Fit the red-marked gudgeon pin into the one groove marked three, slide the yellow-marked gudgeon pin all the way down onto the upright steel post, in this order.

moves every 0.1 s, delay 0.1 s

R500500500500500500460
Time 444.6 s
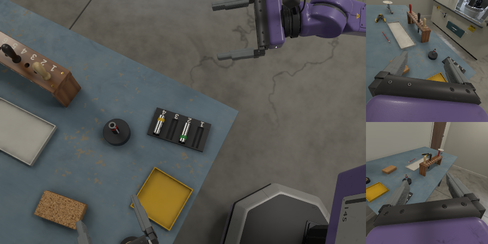C573 R517648346402521495489469595094e645674359 L466656256458540582589502545094e534606145

R496502496499501500460
R490506491498503499460
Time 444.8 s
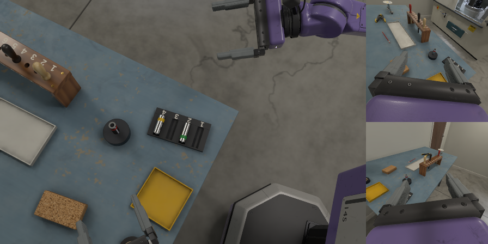C573 R517648346402521495489469595077e645674359 L466656256458540582589502545094e534606145

R481512482497505498500
R473518476495507497500
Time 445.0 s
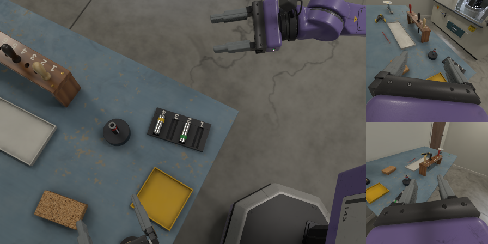C573 R515648345402521496490470595052e644673360 L466656256458540582589502545094e534606146

R467523469494509497500
R463526465493510497500
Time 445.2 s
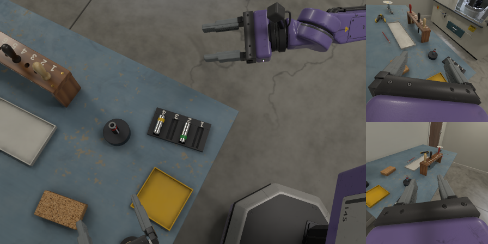C573 R509652340403523500494474596052e640668362 L466656256458540582589502545094e534606146

R461527462493511496500
R460528462493511496500
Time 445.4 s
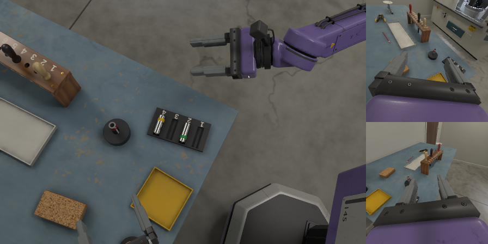C573 R503657334403525505500478598052e633659366 L466656256458540581589502545094e534606146

R459528462493511496500
R459528461492511497500
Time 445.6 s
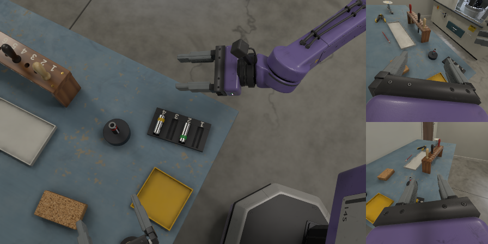C573 R496662327405528511506482598052e621646367 L466656256458540581589502545094e534606146

R459528460492511496500
R460528460492511496500
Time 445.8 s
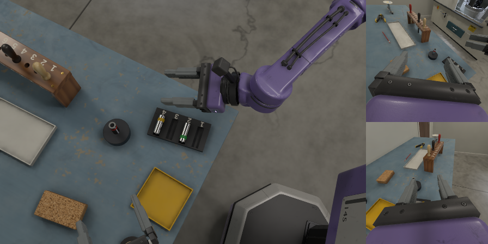C573 R488667320406531516512487598052e607635365 L466656256458540581589502545094e534606146

R460529462492511496500
R461532466493511496500
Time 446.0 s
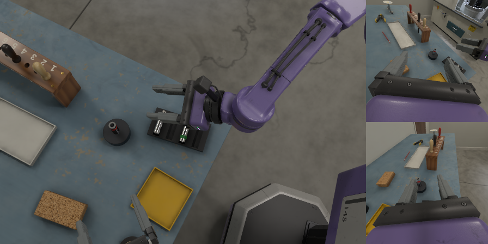C573 R481672314408534520518491598052e592629360 L466656256458540581589502545094e534606146

R464535474493510496500
R468536485494509497500
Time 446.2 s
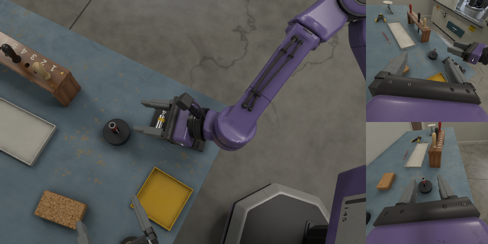C573 R474677308411537525525495597052e580627353 L466656256458540581589502545094e534606146

R476532494495507498500
R483525500496505498500
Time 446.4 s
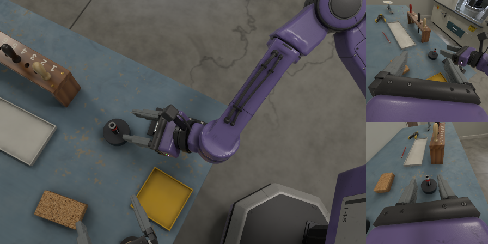C573 R468684305413540528530498595052e571628347 L466656256458540582589502545094e534606146

R491516502497503499500
hold
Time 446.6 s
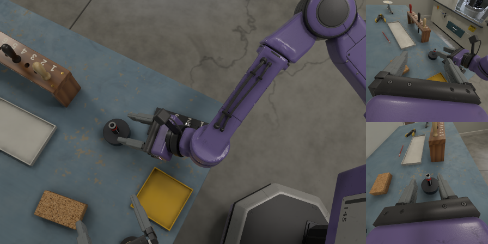C573 R466688305414541530533499595052e566631345 L466656256458540582589502545094e534606146

R499503500500501500500
R500500500
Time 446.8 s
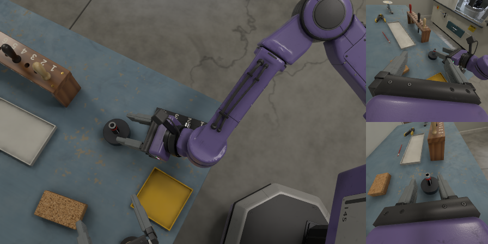C573 R465689306414542530533500594052e565632344 L466656256458540582589502545094e534606146

hold
hold
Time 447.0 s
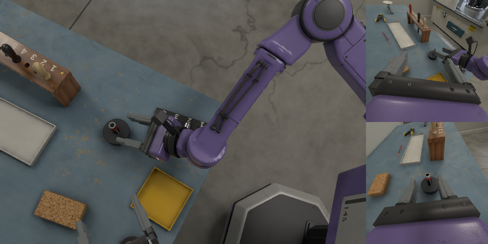C573 R465689305414542531534500594052e565632344 L466656256458540582589502545094e534606146

hold
R495508502
R490516504
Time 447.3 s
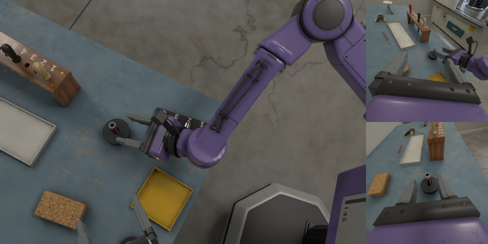C573 R465689306414542531534500594052e565632344 L466656256458540582589502545094e534606146

R485525506
R484527507
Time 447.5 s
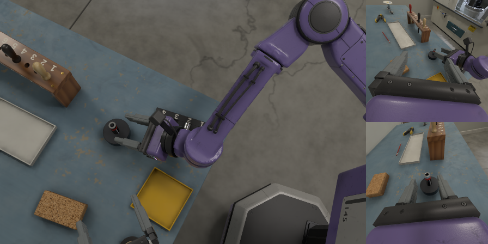C573 R463693306415542531534500594052e564634344 L466655256458540582589502545094e534606146

R485522506
R488514505
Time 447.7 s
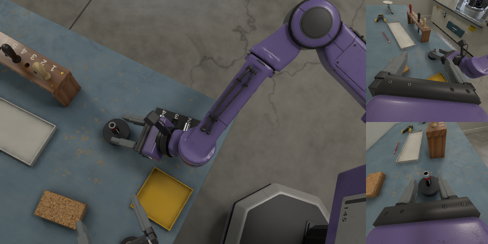C573 R461696307415542531534500594052e562637343 L466656256458540582589502545094e534606146

R493506503
hold
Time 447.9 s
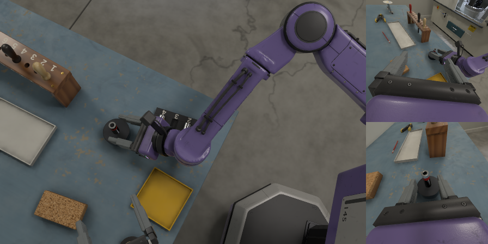C573 R458700309415542531534500594052e560639342 L466656256458540582589502545094e534606146

hold
R500500500500500500460
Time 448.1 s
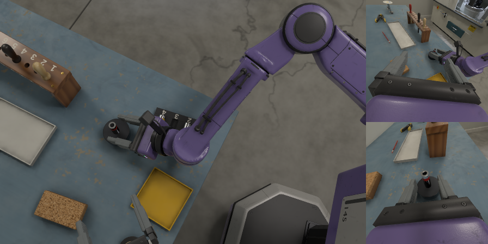C573 R457700309415542531534500594052e560640342 L466656256458540582589502545094e534606146

R500500500500500500460
R500500500500500500460
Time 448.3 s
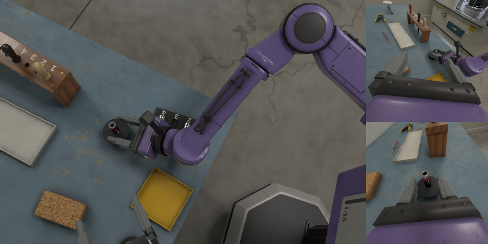C573 R457700309414542531534500594035e560640342 L466656256458540582589502545094e534606146

R500499500500500500480
hold
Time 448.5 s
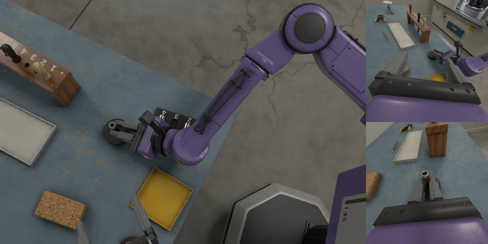C573 R457700309415542531534500594017e560640342 L466656256458540582589502545094e534606146

hold
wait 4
R500492500
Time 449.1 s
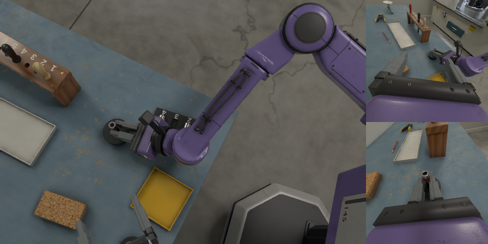C573 R457700309415542531534500594017e560640342 L466656256458540582589502545094e534606145

R500484500
R500477500
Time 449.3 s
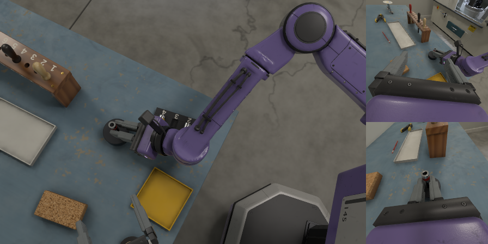C573 R457699309414542531534500594017e560639342 L466656256458540582589502545094e534606145

R501477500499500500500
R501477500497501499500
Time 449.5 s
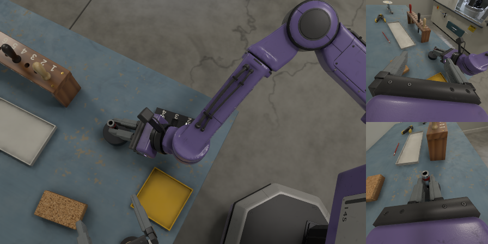C573 R457695309414542531534500594017e561637342 L466656256458540582589502545094e534606145

R501479500495504497500
R503480500491507495500
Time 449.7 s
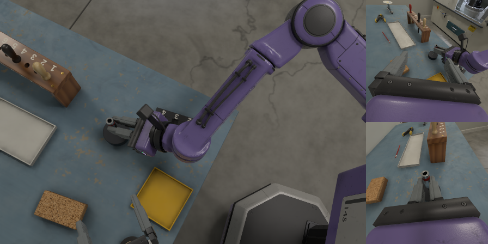C573 R458691309415543530534501594017e562636343 L466656256458540582589502545094e534606145

R506482500487511493500
R511487500484512492500
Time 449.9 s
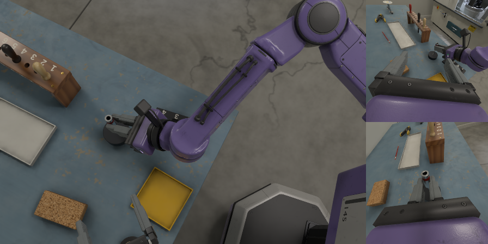C573 R458688309418547532539506592017e563634343 L466656256458540582589502545094e534606145

R514491501483513492500
R517497501483513492500
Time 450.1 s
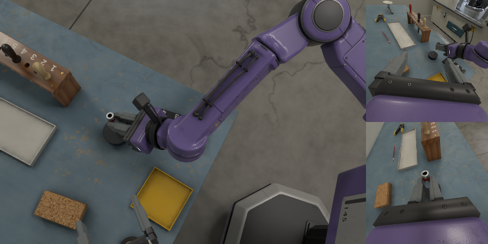C573 R460685309423555533546513588017e564632343 L466656256458540582589502545094e534606145

R517500501483513492500
R517502501483514491500
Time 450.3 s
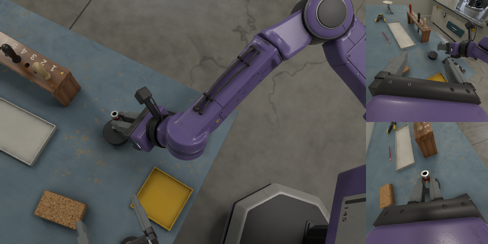C573 R463685309428562533554519582017e565632343 L466656256458540582589502545094e534606145

R517502501483514491500
R517503501483513491500
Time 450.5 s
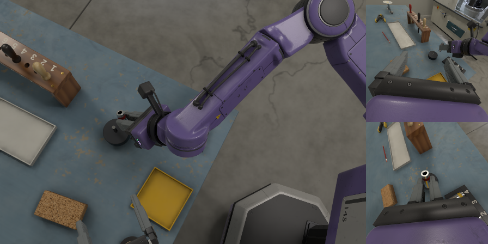C573 R466685309435569532562524575017e565632344 L466656256458540582589502545094e534606145

R518503501483513492500
R517503501483513492500
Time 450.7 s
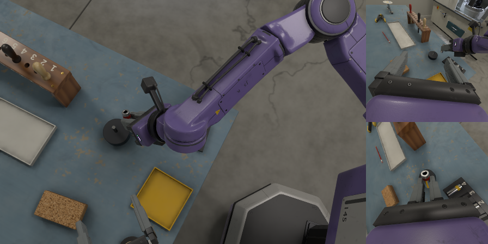C573 R468685309439574530567527569017e566632345 L466656256458540582589502545094e534606145

R517503501484513491500
R517503501483513491500
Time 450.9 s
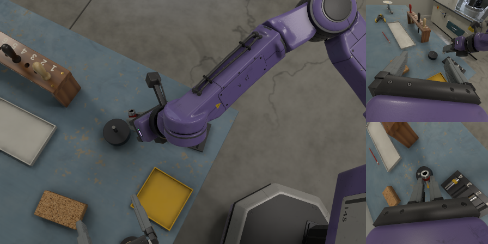C573 R471686309445579526574531560017e567633346 L466656256458540582589502545094e534606145

R517503501483513491500
R517503501483513492500
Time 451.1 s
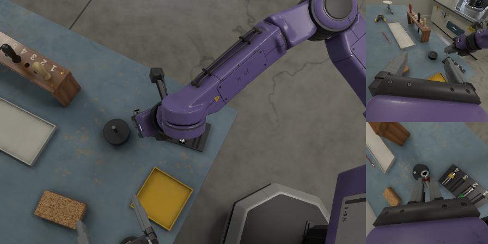C573 R475687310453586521581532548017e568633347 L466656256458540582589502545094e534606145

R517503501483513492500
R517503501483513492500
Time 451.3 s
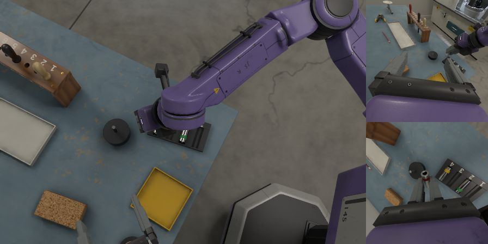C573 R478687310459590515586533538017e569634349 L466656256458540582589502545094e534606145

R517503502483513491500
R517503502483513491500
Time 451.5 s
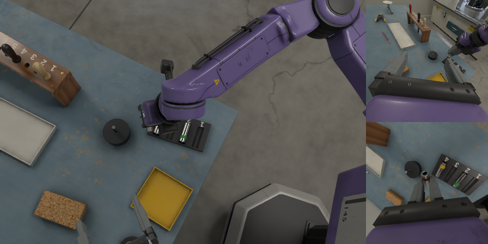C573 R481688310465593508591532527017e570636351 L466656256458540582589502545094e534606145

R517504502483513491500
R517504501483513492500
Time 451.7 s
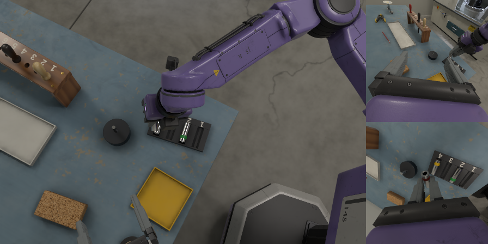C573 R484689310470595501594529517017e572637352 L466656256458540582589502545094e534606145

R517506501483513491500
R515508501484513491500
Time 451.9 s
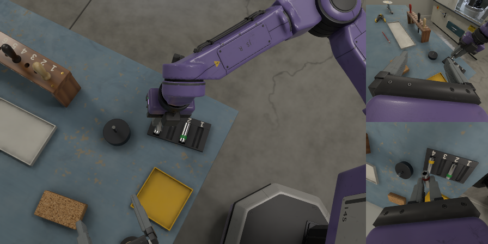C573 R487689311475597493596526506017e574639354 L466656256458540582589502545094e534606145

R513510501483513491500
R511512501483513492500
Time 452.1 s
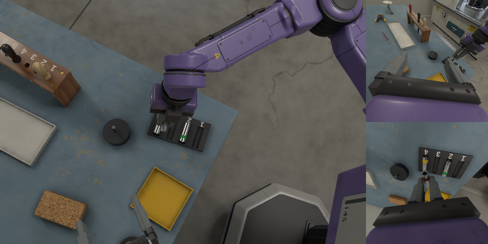C573 R490691311480597486598520496017e576641356 L466656256458540582589502545094e534606145

R509514501483513492500
R507515501483513492500
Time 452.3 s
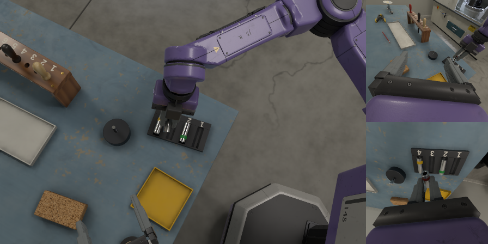C573 R492693311483596477598514486017e577644357 L466656256458540582589502545094e534606145

R505517501484513492500
R502517501487510494500
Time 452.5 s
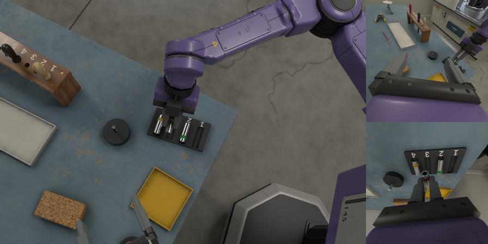C573 R493696311486594468597507477017e579647359 L466656256458540582589502545094e534606145

R501515500492506496500
R500510500496503498500
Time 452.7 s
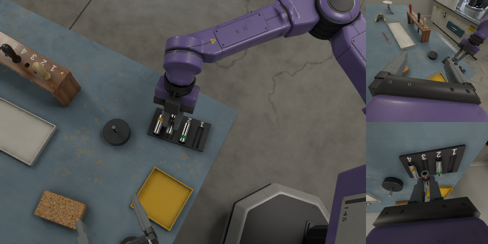C573 R493699311487591462596502471017e579650360 L466656256458540582589502545094e534606145

hold
R500501500
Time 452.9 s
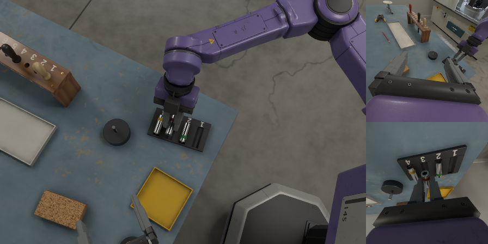C573 R493701311487591460595500469017e580651360 L466656256458540582589502545094e534606146

hold
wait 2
R500506500
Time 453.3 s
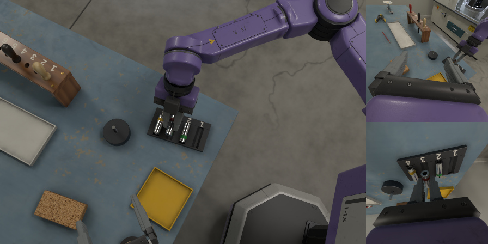C573 R493701311487591460595500469017e580652360 L466656256458540582589502545094e534606146

R500512500
R501516500
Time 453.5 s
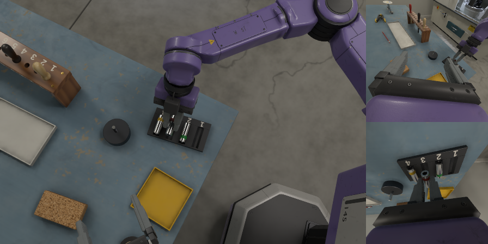C573 R493702311487591460595500469017e580652360 L466656256458540582589502545094e534606146

R500515500
R500512500
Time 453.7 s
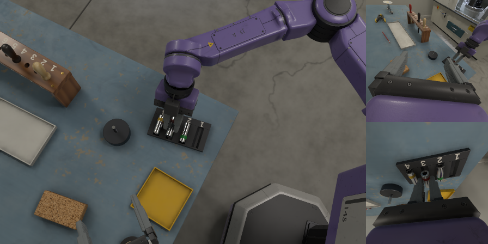C573 R493705311487591460595500469017e580653360 L466656256458540582589502545094e534606146

R500508500500499500510
R500504500
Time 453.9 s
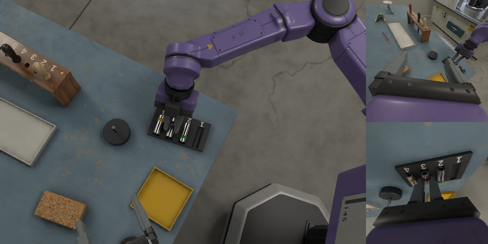C573 R493707311487591460595500469018e580654360 L466656256458540582589502545094e534606146

hold
hold
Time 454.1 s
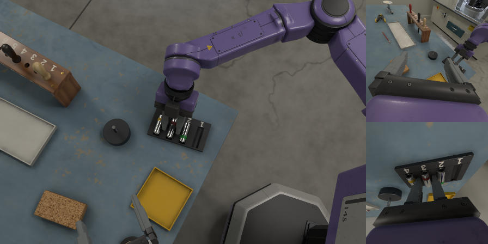C573 R493708311488591460595500470027e579654360 L466656256458540582589502545094e534606146

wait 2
R500491500
R499483500
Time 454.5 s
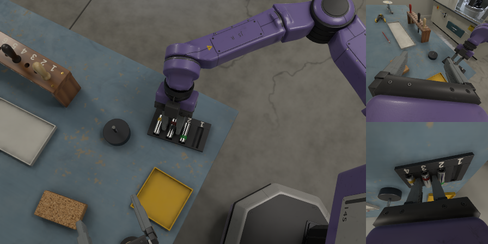C573 R493708311488591460595500470027e579654360 L466656256458540582589502545094e534606146

R490480503
R481485505
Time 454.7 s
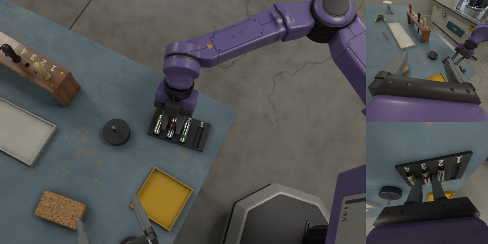C573 R493706311488591460595500470027e579653360 L466656256458540582589502545094e534606145

R476493506
R478499506
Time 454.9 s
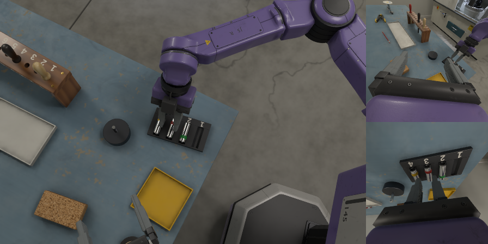C573 R490702312487591460595500470027e577652359 L467655256458540582589502545094e534606145

R486501504
hold
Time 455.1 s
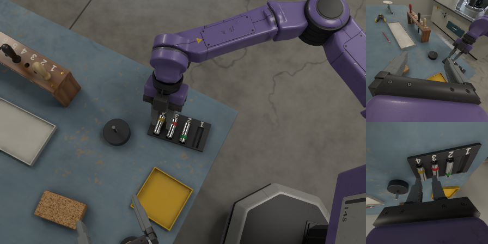C573 R486702313488591460595500470027e574651356 L466656256458540582589502545094e534606146

hold
hold
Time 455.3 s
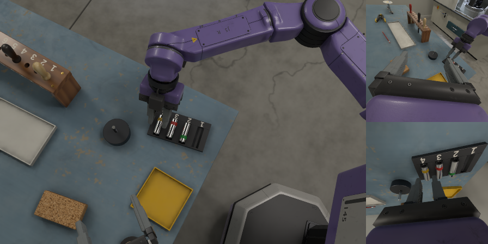C573 R484702314488591460595500470027e573651356 L466656256458540582589502545094e534606146

hold
hold
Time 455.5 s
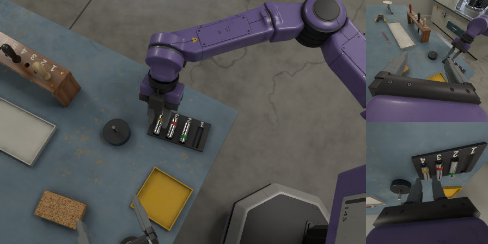C573 R484702314488591460595500470027e573651356 L466656256458540582589502545094e534606146

hold
R500505500500501500500
R500511500
